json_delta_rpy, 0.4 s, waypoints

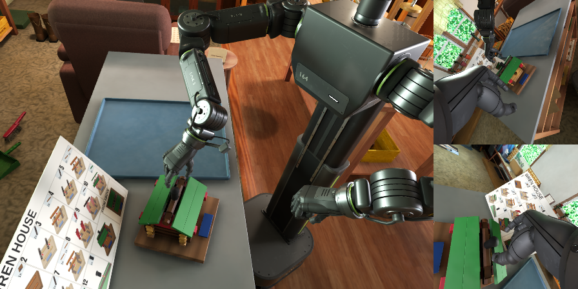R 566 -25 221, 2 -1 -100, 99 13 2, 33, tips 12 8 104, 12 71 105, 5 36 62, -8 34 55, -18 33 50. L 408 256 326, 4 1 -100, -42 91 -1, 17, tips 12 -18 104, 12 -60 105, 6 -36 62, -8 -34 55, -18 -33 50. Base. Camera 793 385 861, -44 -53 -72, -83 55 11

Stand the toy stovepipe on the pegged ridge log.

{"right": {"position": {"x": -70.4, "y": -26.3, "z": 32.8}, "rotation": {"roll": -0.1, "pitch": 0.2, "yaw": 0.0}, "thumb": {"thumb_x": 0.1, "thumb_y": 0.1, "thumb_z": 0.0}, "index": {"index_x": -0.3, "index_y": 0.1, "index_z": -0.1}, "middle": {"middle_x": 0.0, "middle_y": 0.0, "middle_z": 0.1}, "little": {"little_x": 0.1, "little_y": 0.1, "little_z": 0.0}}, "left": {"position": {"x": -0.4, "y": -0.2, "z": 0.1}, "thumb": {"thumb_x": -0.2, "thumb_y": 0.2, "thumb_z": 0.0}, "index": {"index_x": -0.2, "index_y": -0.1, "index_z": 0.0}, "middle": {"middle_x": 0.0, "middle_y": -0.1, "middle_z": -0.5}, "ring": {"ring_x": -0.1, "ring_y": 0.0, "ring_z": -0.6}, "little": {"little_x": 0.4, "little_y": 0.0, "little_z": -0.1}}, "base": {"forward": -0.1, "left": 0.2, "turn_left": 0.0}}
